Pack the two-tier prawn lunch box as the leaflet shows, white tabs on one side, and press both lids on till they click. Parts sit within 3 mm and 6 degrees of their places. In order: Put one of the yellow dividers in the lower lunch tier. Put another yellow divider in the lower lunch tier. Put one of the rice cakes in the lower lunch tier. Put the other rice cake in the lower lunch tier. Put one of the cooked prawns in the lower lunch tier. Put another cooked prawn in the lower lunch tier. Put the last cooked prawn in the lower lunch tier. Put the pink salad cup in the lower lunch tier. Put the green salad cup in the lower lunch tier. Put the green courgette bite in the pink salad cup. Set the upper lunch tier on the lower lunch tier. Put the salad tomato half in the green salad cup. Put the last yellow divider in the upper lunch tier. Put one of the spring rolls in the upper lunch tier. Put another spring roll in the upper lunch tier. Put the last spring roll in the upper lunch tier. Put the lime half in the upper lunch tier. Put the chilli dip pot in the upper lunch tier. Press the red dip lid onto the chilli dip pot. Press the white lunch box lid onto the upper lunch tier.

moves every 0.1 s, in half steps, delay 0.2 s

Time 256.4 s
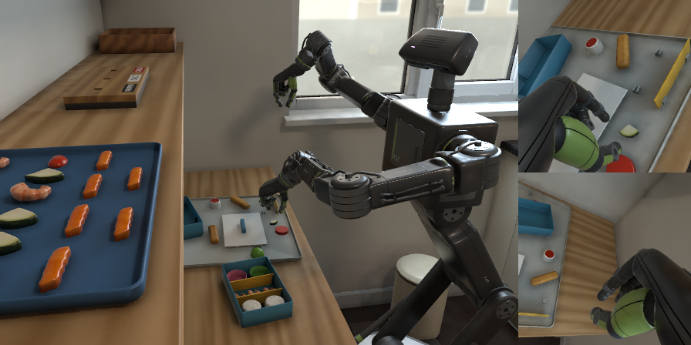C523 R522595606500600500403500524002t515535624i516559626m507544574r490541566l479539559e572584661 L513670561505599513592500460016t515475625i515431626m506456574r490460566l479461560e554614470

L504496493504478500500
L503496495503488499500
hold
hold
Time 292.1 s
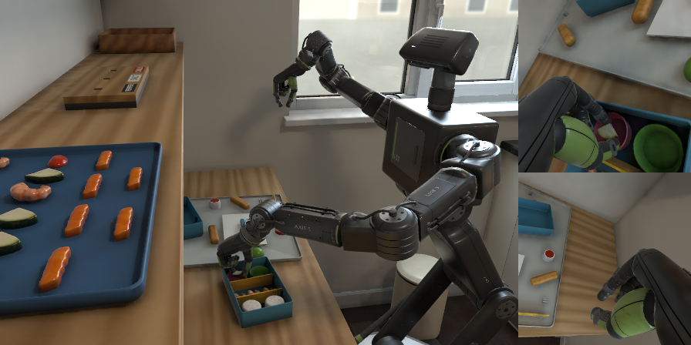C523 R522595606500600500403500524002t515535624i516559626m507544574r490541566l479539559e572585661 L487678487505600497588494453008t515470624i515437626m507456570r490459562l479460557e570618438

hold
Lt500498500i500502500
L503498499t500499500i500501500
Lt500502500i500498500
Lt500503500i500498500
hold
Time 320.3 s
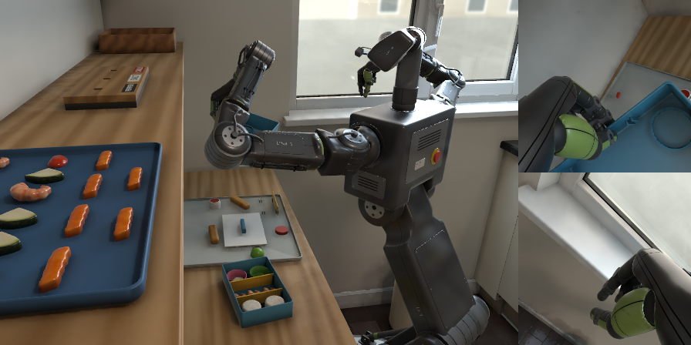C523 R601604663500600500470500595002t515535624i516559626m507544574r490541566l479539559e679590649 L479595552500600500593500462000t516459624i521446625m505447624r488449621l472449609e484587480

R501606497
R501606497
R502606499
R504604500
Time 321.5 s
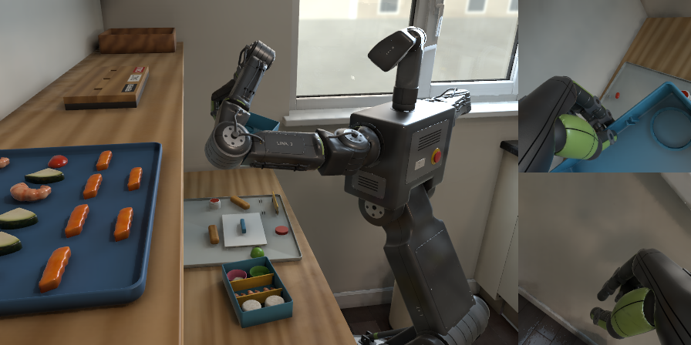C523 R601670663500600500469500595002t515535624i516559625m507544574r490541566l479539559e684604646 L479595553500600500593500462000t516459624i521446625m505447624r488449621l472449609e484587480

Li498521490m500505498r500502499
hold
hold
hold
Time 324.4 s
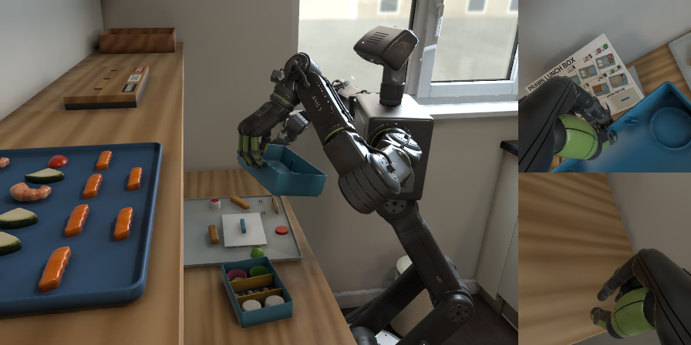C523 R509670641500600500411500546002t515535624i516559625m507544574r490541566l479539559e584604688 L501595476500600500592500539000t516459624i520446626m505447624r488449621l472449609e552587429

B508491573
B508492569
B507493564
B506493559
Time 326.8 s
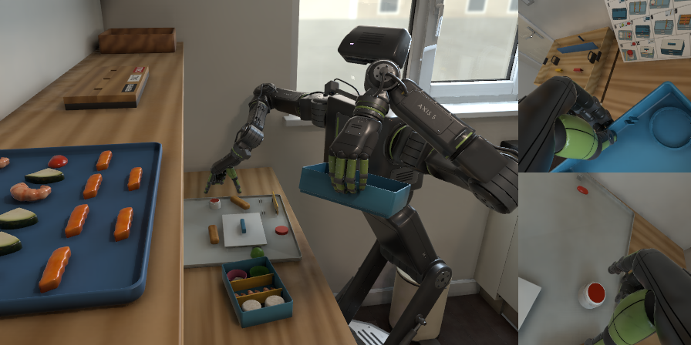C523 R469670593500600500400500497071t515488623i515606624m507544574r490541566l479539559e508604668 L542594445500600500562500579000t516459624i520446625m505447624r488449621l472449609e613587430

R449500475t500517499
R428502462500496500500t500515497i500487500
R415502458500494500500t500510491i500489493
R411500457499494501500t501511484i500489488
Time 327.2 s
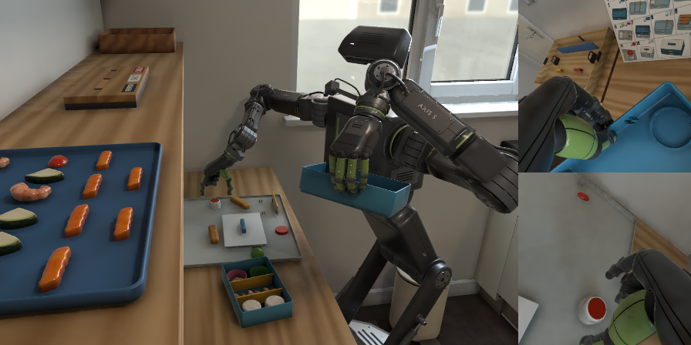C523 R459670588500600500400500495049t515505623i515593626m507544574r490541566l479539559e502604663 L542594445500600500562500579000t516459624i520446625m505447624r488449621l472449609e614587430

R413500457499496501500t501510486i501489483e454500444
R413500457500496503500t501511491i501490488e457498444
R410500457500494503500t501510497i501490494e460500441
R412502458500494503500t500502499i500500499e461506434 Lt501470485m500504499r500501500
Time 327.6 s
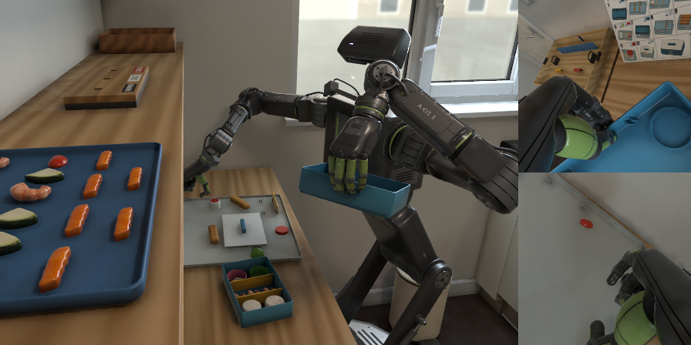C523 R439671578500600500400500491027t516518607i516577608m507544574r490541566l479539559e492605651 L542594445500600500562500579000t516459624i520446625m505447624r488449621l472449609e614587430

R412500458499494501500t500503499i500500499m500500498r500500498l500501499e463502430
R411500457499494501500t500499500i501496500m499500500r500499500l500501500
R415500458500496503500t500501500i500495500l500500501
R430504465500496503500t500502501i500496501r500500501
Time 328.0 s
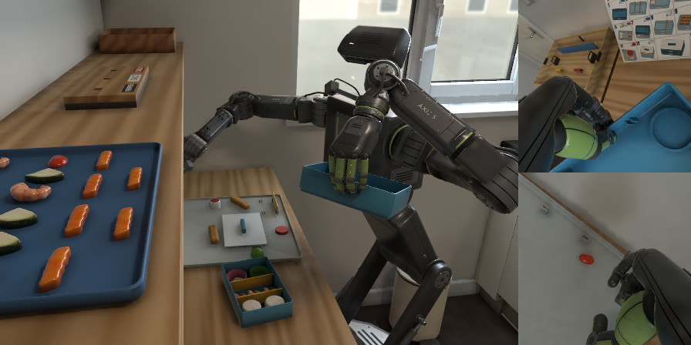C523 R419672569501600500401501486020t517523606i517573607m506544573r490540565l478539559e484605636 L542595445500600500562500579000t515459624i520446625m505447625r488448621l472449609e614587430

R447506474t500502500i500499500r500500499l501500500
R472506489i500499500r500501500
Ri500497499r500500499
Rt500499500i500499500r500500501
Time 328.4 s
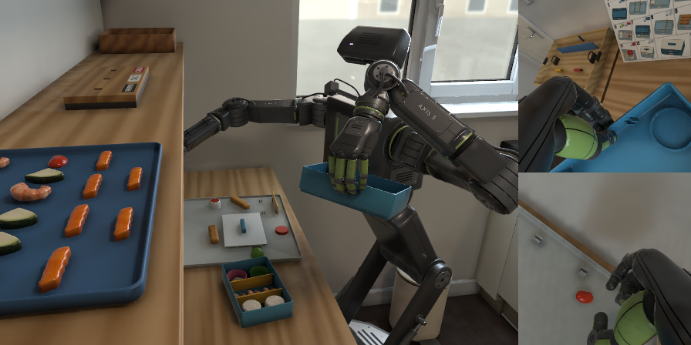C523 R407674562500600500401500485017t517525606i517569608m506543574r490540566l479539559e480608624 L542595445500600500562500579000t515459624i520446625m505447625r488448621l472449609e614587430

Rt500500501
R501498501
Ri500501500
Rt500500499
Li499522489m500505498r500503499
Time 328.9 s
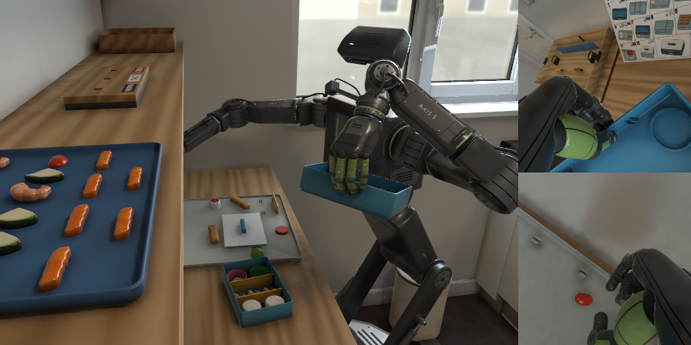C523 R407674563500600500401500485017t517525607i517569608m506543574r490540567l479539559e481608624 L542594445500600500562500579000t515459624i520446625m505447625r488448621l472449609e614587430

Rr500500499
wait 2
R500498508500502500500
R497498514500504500500
R497498511
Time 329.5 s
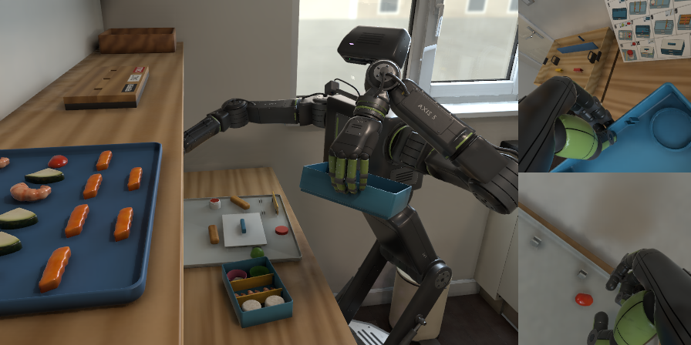C523 R407674563500600500401500485017t517525606i517569608m506543574r490540566l479539559e481608624 L542595445500600500562500579000t515459624i521447625m504447625r488449621l472449609e614587430

R500498506
hold
hold
hold
hold
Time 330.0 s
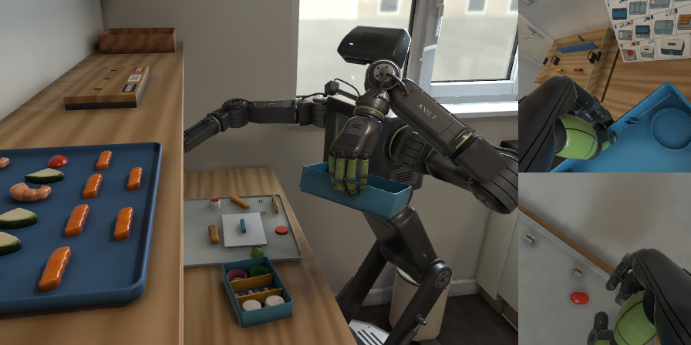C523 R407674564500600500401500486017t517525606i517569608m506544574r490540566l479539559e481608625 L542594445500600500562500579000t515459624i521447625m504447625r488449621l472449609e614587430

hold
R503498500
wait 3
R497512486
R491526472
R491536475
R496540487
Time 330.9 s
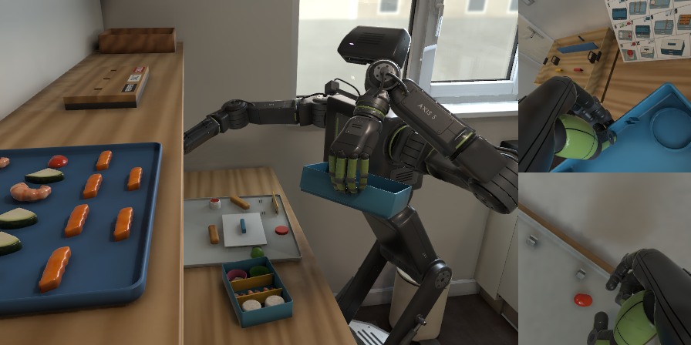C523 R406677561500600500401500486017t517525606i517569608m506544574r490540566l479539559e480610621 L542594445500600500562500579000t515459624i521447625m504447625r488449621l472449609e614587430

R499538496
R501534501e498514482
R503526503
R503516503
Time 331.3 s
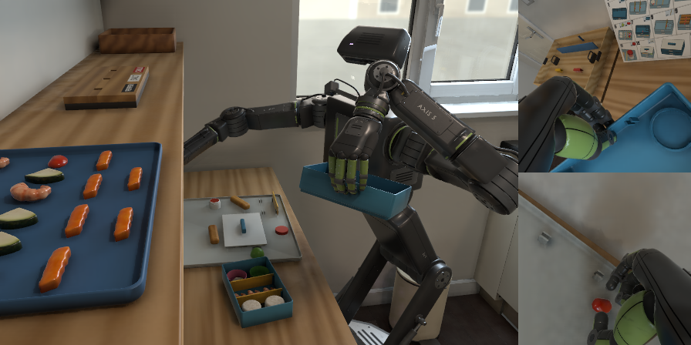C523 R405685559500600500401500486017t517525606i517569608m506544574r490540566l479539559e480614617 L542595445500600500562500579000t515459624i521447625m504447625r488449621l472449609e614587430

R501508501
hold
hold
hold
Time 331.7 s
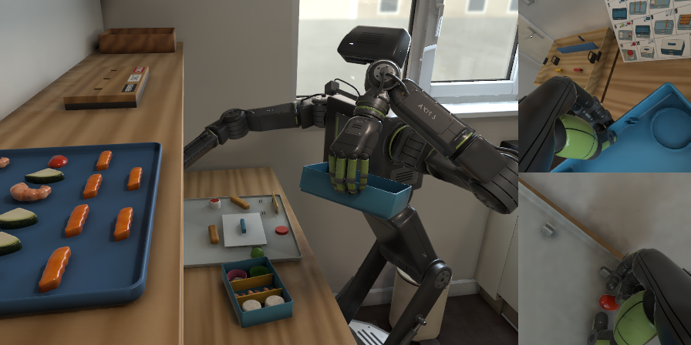C523 R405689559500600500401500486017t517525606i517569608m506544574r490540566l479539559e480615615 L542595445500600500562500579000t515459624i521447625m504447625r488449621l472449609e614587430

R503500503
R503502503
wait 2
R500498503
R499496504
hold
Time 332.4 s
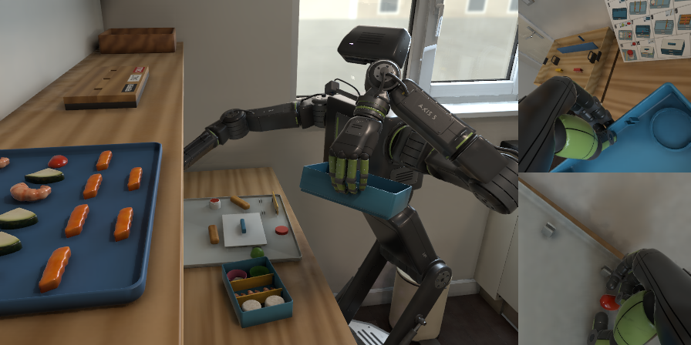C523 R405689559500600500401500486017t517525606i517569607m506544574r490540566l479539559e480615615 L542595445500600500562500579000t515459624i521447625m504447625r488449621l472449609e614587430

hold
hold
R501498501
R501500501t501504500i501495500
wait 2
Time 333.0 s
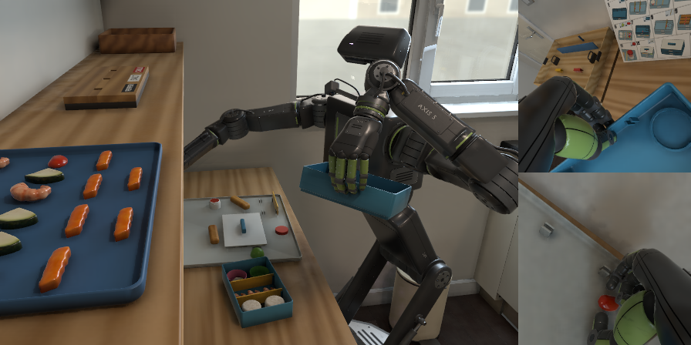C523 R404689559500600500401500486016t517525606i517568607m506543574r490540566l479539559e480615615 L542595445500600500562500579000t515459624i521447625m504447625r488449621l472449609e614587430

Rt500502500i500496500
Rt500502500i500496500
Ri500496501
Rt500503501i500496501
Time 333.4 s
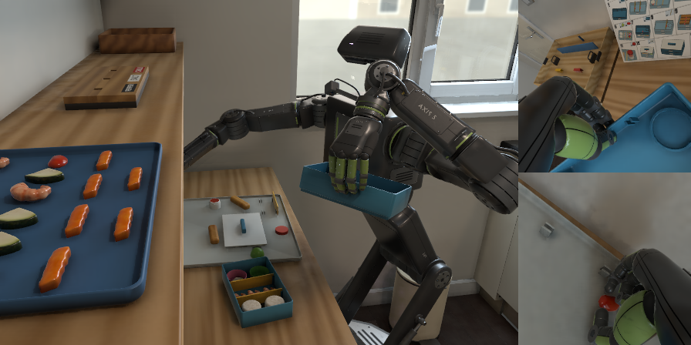C523 R405689559500600500401500486009t517529606i518563607m506543574r490540566l479539559e480615615 L542595445500600500562500579000t515459624i521447625m504447625r488449621l472449609e614587430

Rt500503500i500496500
hold
Rt500501499i500498499r500500499
Rt500501499i500498499m500500498r500501498l500500498 Lt502470485i498521490m500504498r501504498
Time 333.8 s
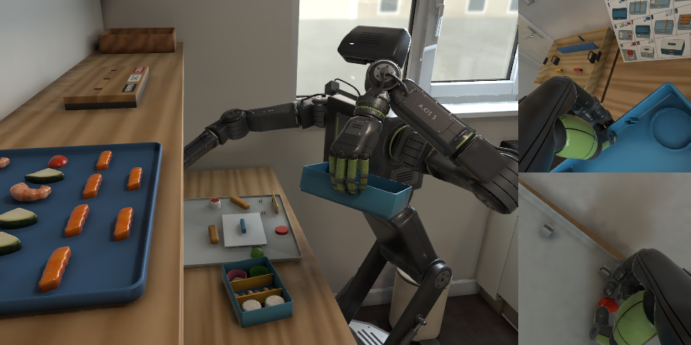C523 R405689559500600500401500486005t517532606i518559608m506543574r490540566l479539559e480615615 L542595445500600500562500579000t515459624i521447625m504447625r488449621l472449609e614587430

Rm501500497r500500497
Rl500500498
Rt500501500m500500498r500500498l500500498 Li497519491r500503499
Ri500499500
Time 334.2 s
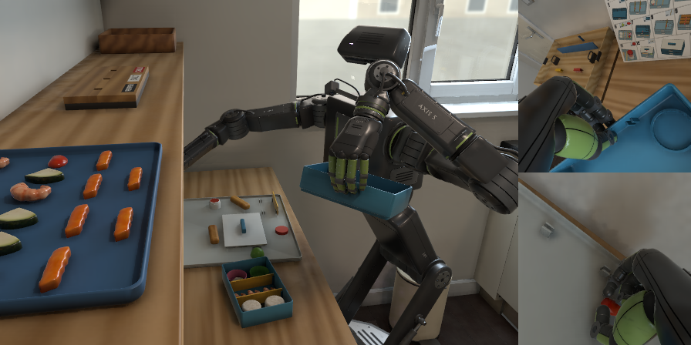C523 R405689559500600500401500486003t517533606i518558607m507543571r490540563l479539557e480615615 L542595445500600500562500579000t516460624i523447625m504447625r488449621l472449609e614587430

hold
Ri500498500
Rt500501500
R503492503 Li498520490r501504498
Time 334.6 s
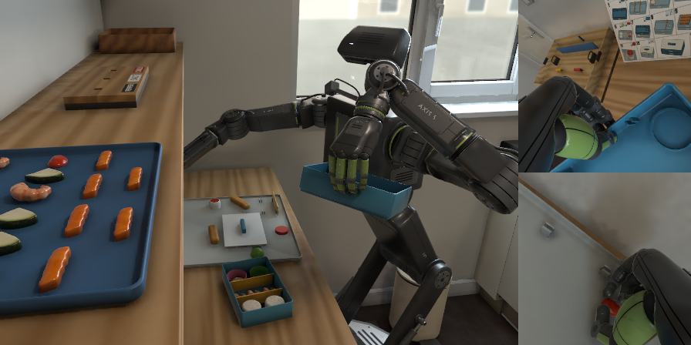C523 R405689559500600500401500486003t517533606i518558607m506543570r490540562l479540556e480615615 L542595445500600500562500579000t516460624i522447626m504447625r487449621l472449609e614587430

R504482501
R501462501t500502499i500498499
R501448501 Li499522489m500503499r500502499
R501444501
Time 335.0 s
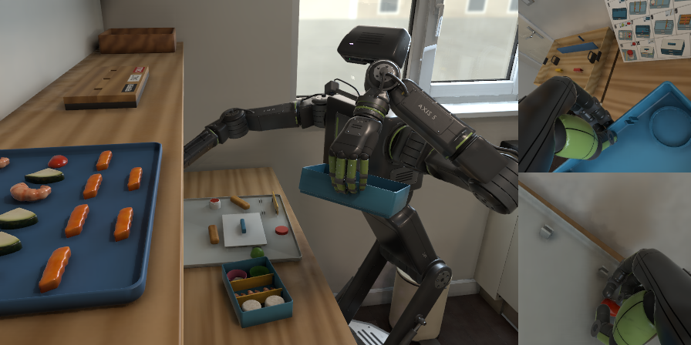C523 R405685559500600500401500486002t517534606i518557608m506543570r490540562l479540556e480614617 L542595445500600500562500579000t516460624i520447625m504447624r488450621l472449609e614587430

R503448500
R501466501
Li498520490
hold
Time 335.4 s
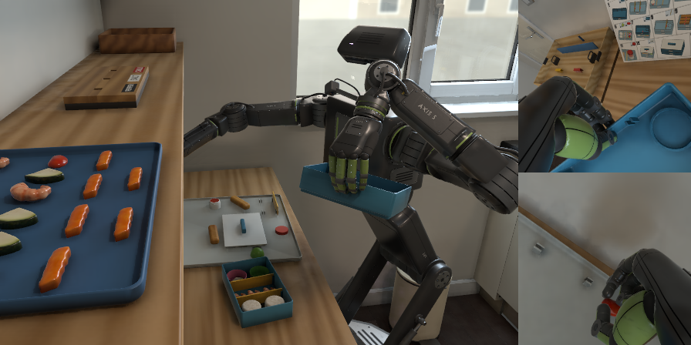C523 R405675559500600500401500486001t517534606i518557608m506543570r490540562l479540556e480609619 L542594445500600500562500579000t516460624i521447625m504447625r487450621l472449609e614587430

hold
hold
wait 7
R527490501
R555482498e503482531
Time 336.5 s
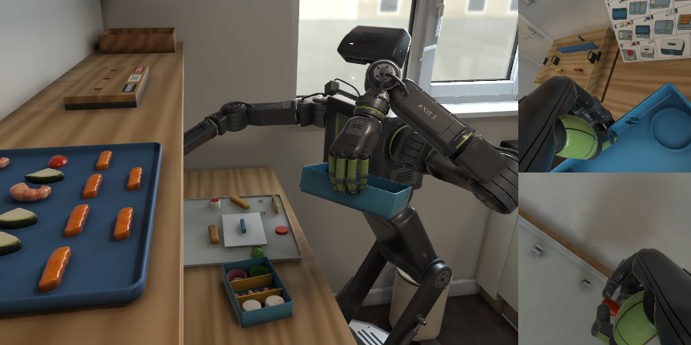C523 R405675559500600500401500486001t517534606i518557608m506543570r490540562l479540556e480609619 L542595445500600500562500579000t516460624i521447625m504447625r487449621l472449609e614587430

R581484498500498500500e507478544
R599492496
R609496495
R609496495500498497500
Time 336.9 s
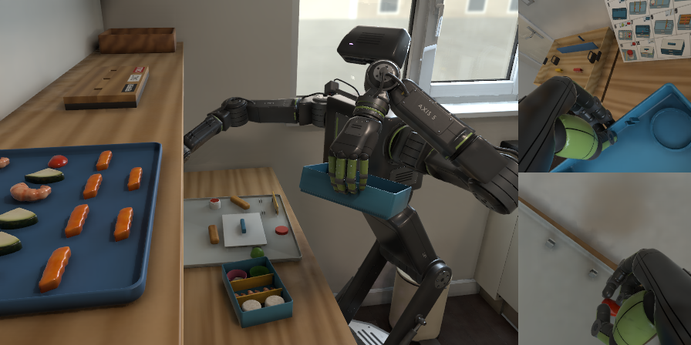C523 R418673558499600500401499485001t517534606i518557608m506543570r490540562l479540556e481606628 L542595445500600500562500579000t516460624i521447625m504447625r487449621l472449609e614587430

R609496495
R609496495501498499500
R609496492e503498508
R610498493500498497500e501498504
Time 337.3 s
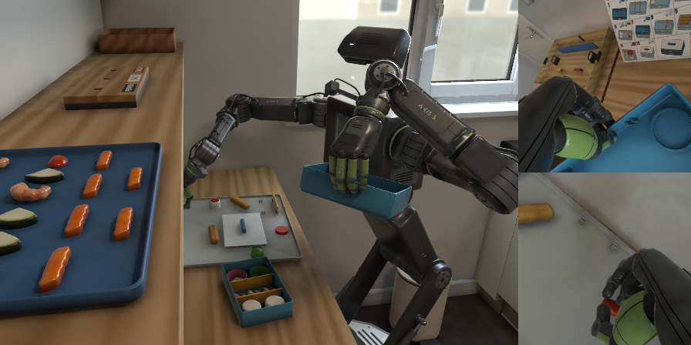C523 R442672557500600500401500485001t517534606i518557608m506543570r490540562l479540556e484606635 L542594445500600500562500579000t516460624i521447625m504447625r487449621l472449609e614587430

R609496495e500504497
R609496495500498500500t500500501i500497499e496504487
R610498493
R605498493501498499500
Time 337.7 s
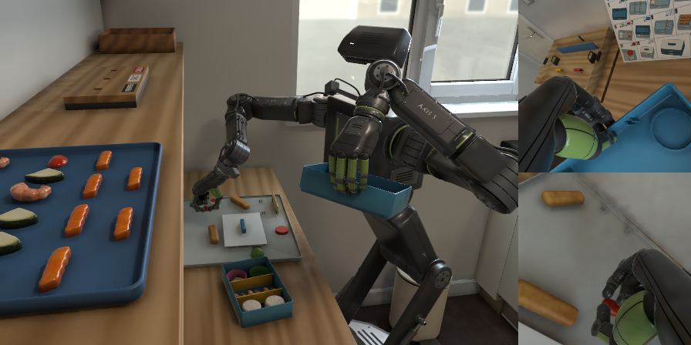C523 R462671556500600500401500484001t517534606i518557608m506543570r491540562l479540556e484606636 L542594445500600500562500579000t516460624i521447625m504447625r487449621l472449609e614586430

R583508495t501502499
R559518497501498499500
R534514500
hold
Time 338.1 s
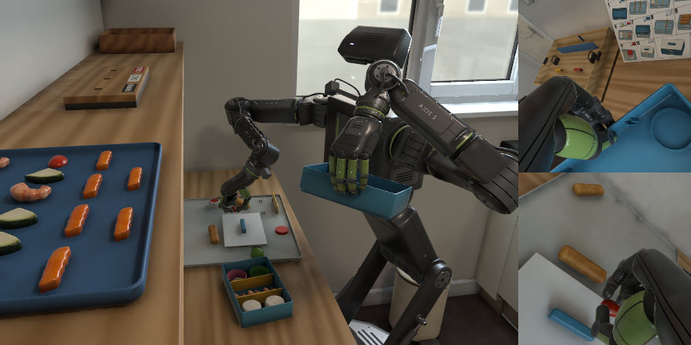C523 R485672554500600500402500482002t518533607i519557608m506543570r491540562l479540556e482611629 L542595445500600500562500579000t516460624i521447625m504447625r487449621l472449609e614587430

hold
hold
hold
hold
R500500503
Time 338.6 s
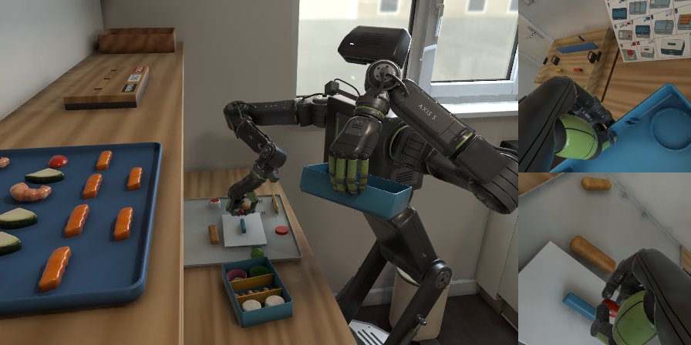C523 R488674554500600500402500482002t518534607i518557608m506543570r490540562l479540556e482611628 L542595445500600500562500579000t516460624i522447625m504447625r487449621l472449609e614587430

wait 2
R500498503
hold
R503500500
R508510486500502500500
R511520474500506500500
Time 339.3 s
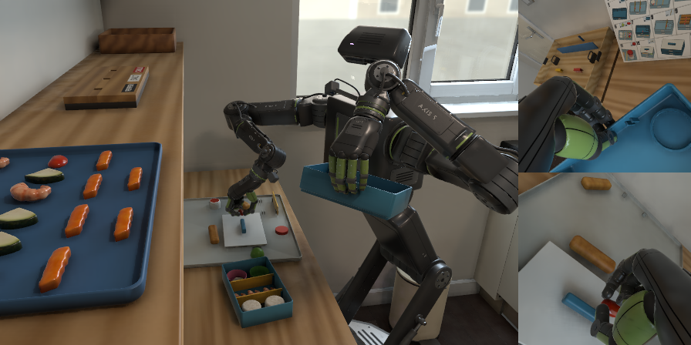C523 R488674554500600500402500482002t518534607i518557608m506543570r491540562l479540556e482612628 L542595445500600500562500579000t516460624i522447625m504447625r487449621l472449609e614587430

R508522480
R503520494e498508487 Lt501470485i498521489
R501516501
R501510504
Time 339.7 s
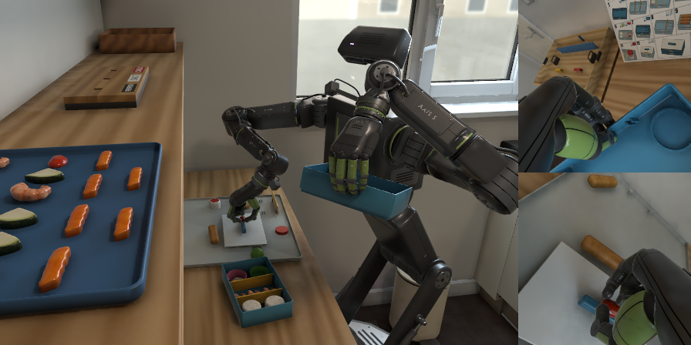C523 R489679550500600500401500484002t518534607i518557608m506543570r490540562l479540556e481615622 L542595444500600500562500579000t515460624i521447625m504447625r487449621l472449609e614587430

R501504504
hold
Li499522488r501503499
hold
Rt499502499
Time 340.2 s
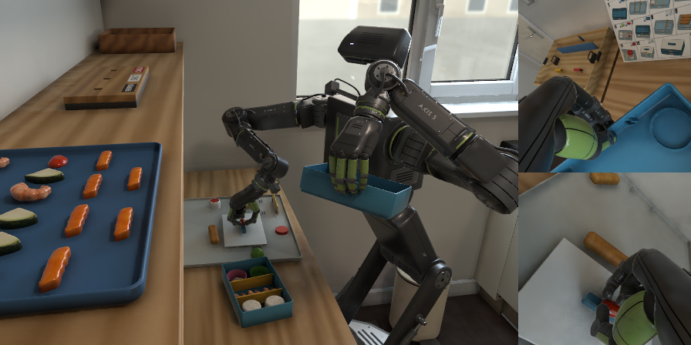C523 R489680550500600500401500484002t518534607i518557608m506543570r491540562l479539556e481616622 L542595445500600500562500579000t515460624i520447625m504447625r487449621l472449609e614587430

Rt500501500i500499500 Li498521489
Rt500499500i500501500
Rt501496500i500503500
Rt500494500i499505500 Li497520490r501504498
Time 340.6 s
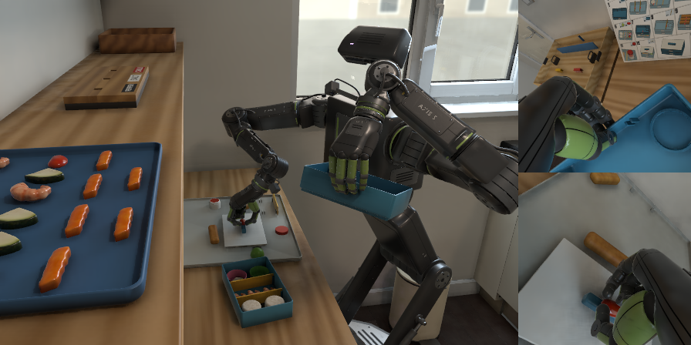C523 R489680550500600500401500484002t518534607i518557608m506543570r490540562l479539556e481616622 L542595445500600500562500579000t515460624i522447625m504447625r488449621l472449609e614587430

Rt500492500i499510500m500500502r500500502l500500502
Rt499495500
Rt499498500m500500502
Rm500500503r500500502l500500502
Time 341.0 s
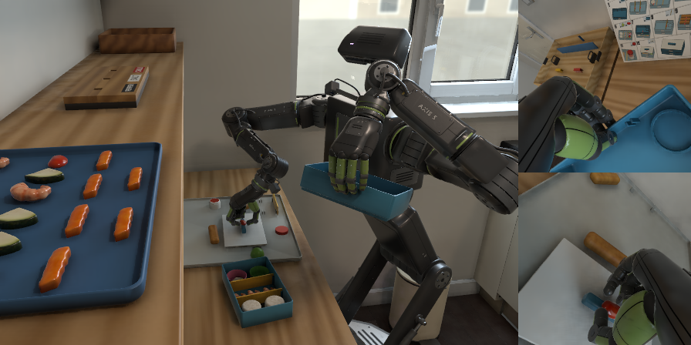C523 R489680550500600500401500484013t518526607i518565608m506543571r491540563l479539557e481616622 L542595445500600500562500579000t516460624i523447625m504447625r488449621l472449609e614587430

hold
hold
R501472501
R500444503
R492428503499498501500
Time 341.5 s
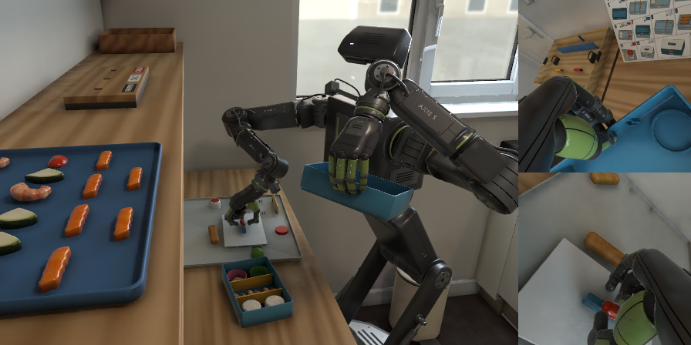C523 R489680550500600500401500484015t517525607i517568608m506543574r491540565l478539559e481615622 L542595445500600500562500579000t516460624i523447625m504447625r488449621l472449609e614587430

R476430502500496503500e497454517
R445454502499492507500e504462527
R418482501499486510500e509478545
R405494502497484511500e513490547
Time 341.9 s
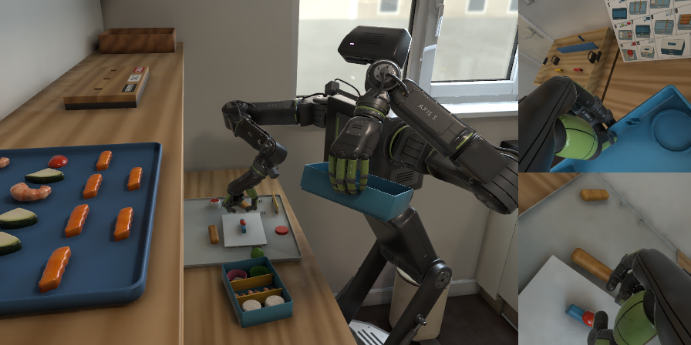C523 R485666550498600500402498482015t517525607i517568608m506543574r491540565l478539559e481606626 L543595445500600500562500579000t516460624i523447625m504447625r488449621l472449609e614587430

R400496502494484511500e513490541
R401496501494484511500
R407496504496484513500
R417494502494486511500
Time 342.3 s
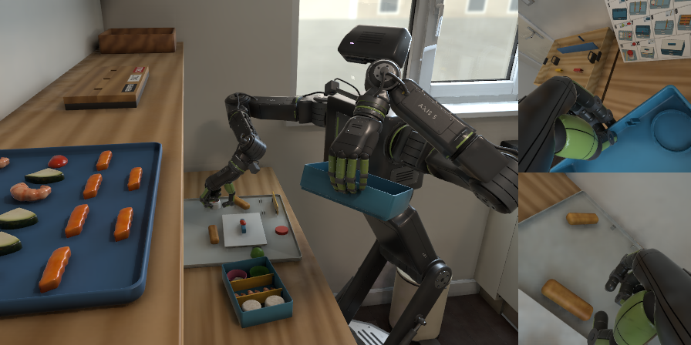C523 R466664549491600497404491472015t517525607i517568608m506543574r491540565l478539559e483604633 L542594445500600500562500579000t516460624i523447625m504447625r488449621l472449609e614587430

R435498501496490507500
R465498502497494506500
R489498503
hold
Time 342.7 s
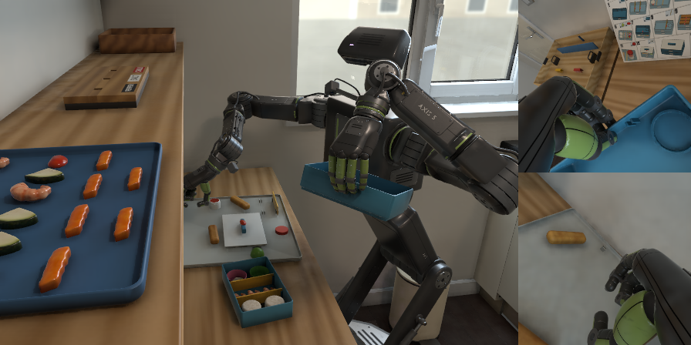C523 R448664549485599494409484463015t517525607i517568608m506543574r491540565l478539559e485605637 L542594445500600500562500579000t516460624i523447625m504447625r488449621l472449609e613587430

hold
hold
hold
R503500500
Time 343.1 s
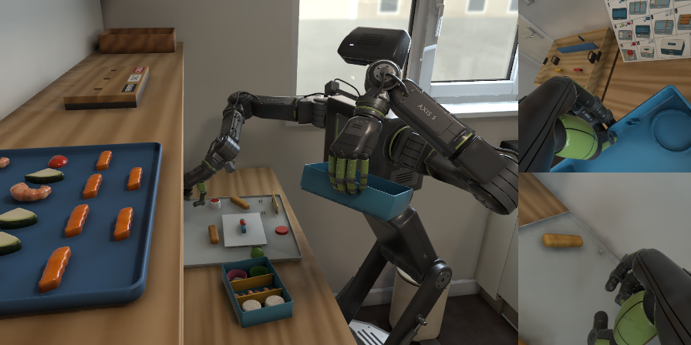C523 R446664549484598493409482462015t517525607i517568608m506543574r491540565l478539559e485605638 L542595445500600500562500579000t516460624i523447625m504447625r488449621l472449609e613587430

hold
hold
Lt502470485m500504498r500505497
hold
hold
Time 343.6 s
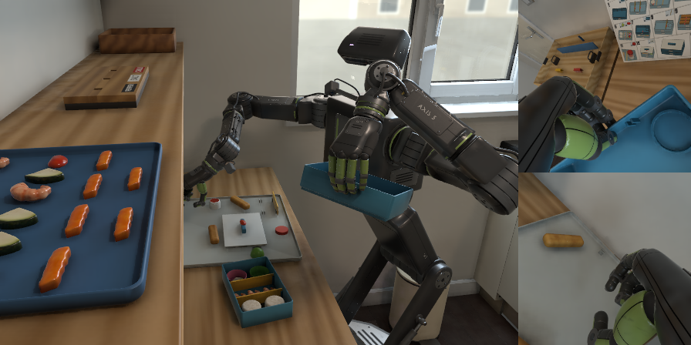C523 R446664549484598493409482462015t517525607i517568608m506543574r491540565l478539559e485605638 L542595445500600500562500579000t516460624i523447625m504447625r488449621l472449609e613587430

B498503498
B492511491
B484522481
B476532471
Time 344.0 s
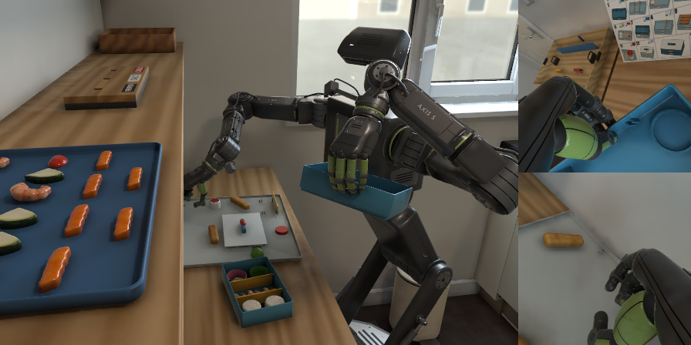C523 R447665550484598493409483463015t517525607i517568608m506543574r491540565l478539559e488605638 L542594445500600500563500578000t516460624i523447625m504447624r488449621l472449609e614587429

B470541463
B466547459
B465549457
B467547458
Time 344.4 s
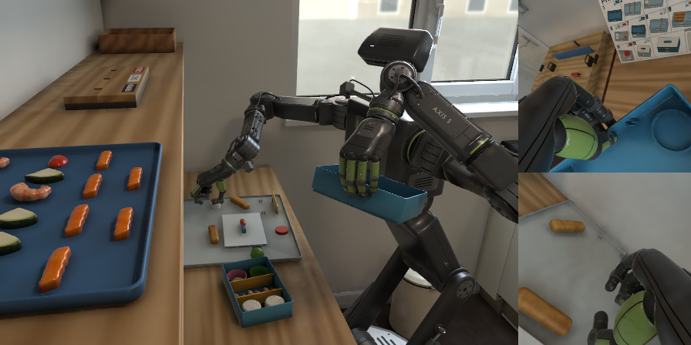C523 R464664554483598494406482471015t517525607i517568608m506543574r491540565l478539559e506605638 L549594441500600500569500572000t516460624i523447625m504447624r488449621l472449609e618587421

B470543461
B474536468
B481526476
B489515486
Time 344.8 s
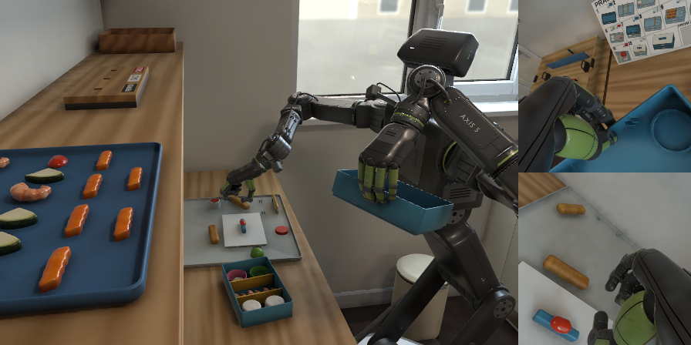C523 R485664557482598497403482483015t517525607i517568608m506543574r491540565l478539559e539605636 L556595434500600501578500563000t516460624i523447625m504447624r488449621l472449609e621587407

hold
hold
hold
hold
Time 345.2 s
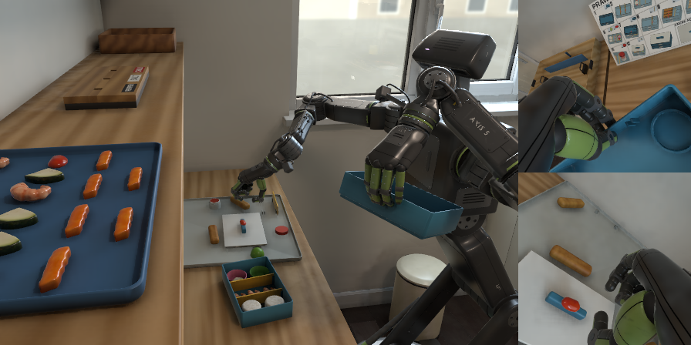C523 R491664559482598497403482487015t517525607i517568608m506543574r491540565l478539559e551605635 L557594433500600500580500560000t516460624i523447625m504447624r488449621l472449609e621587401

hold
hold
Lt502469485i496521490r501503498
hold
